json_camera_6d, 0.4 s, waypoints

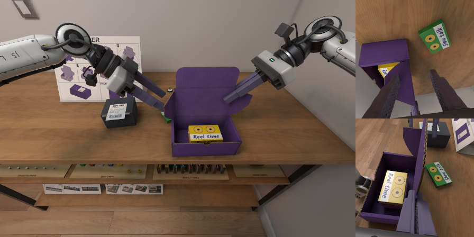R 168 -68 458, -71 53 47, -3 -68 73, 3. L -53 -62 460, 69 43 58, -13 -72 68, 62. Base. Head 6 43. Camera 417, 0 -73 -68
{"right": {"position": [0.168, -0.068, 0.458], "rotation": [-0.706, -0.505, -0.496, -0.025, -0.682, 0.731], "gripper": 0.003}, "left": {"position": [-0.053, -0.062, 0.460], "rotation": [-0.712, 0.545, 0.443, -0.129, -0.721, 0.680], "gripper": 0.062}, "base": [0.000, 0.000, 0.000], "head": [0.101, 0.749]}

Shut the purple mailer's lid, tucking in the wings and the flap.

{"right": {"position": [0.168, -0.069, 0.459], "rotation": [-0.711, -0.506, -0.488, -0.015, -0.683, 0.730], "gripper": 0.000}, "left": {"position": [-0.003, -0.065, 0.460], "rotation": [-0.684, 0.511, 0.520, 0.017, -0.702, 0.712], "gripper": 0.055}, "base": [0.000, 0.000, 0.000], "head": [0.101, 0.749]}
